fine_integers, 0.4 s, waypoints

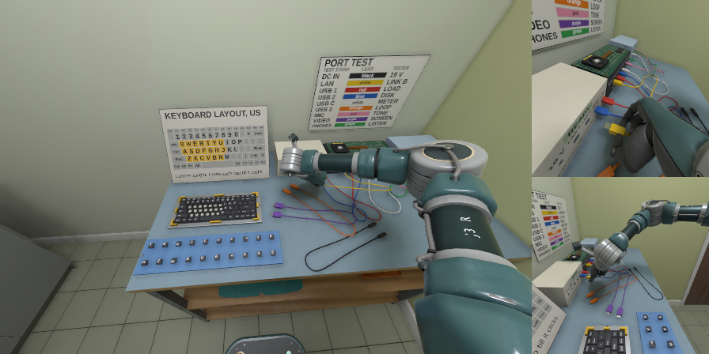R 628 -224 51, 40 -1 -91, -1 -100 1, 4, tips 19 33 106, 18 59 108, 6 45 63, -10 43 56, -22 42 51. Base. Head -4 45. Camera 135 -10 568, 70 -5 -71, -7 -100 0
62838,-22370,5068,30668,-58,6488,377,1878,3309,10614,1832,5896,10783,647,4477,6321,-1025,4277,5621,-2184,4163,5077,0,0,0,-705,7861

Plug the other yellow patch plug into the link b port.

65297,-22422,4445,30390,-493,6027,0,1867,3846,10251,2028,4997,10284,648,4479,6312,-969,4151,5629,-2108,4079,5154,5,9,2,-703,7861
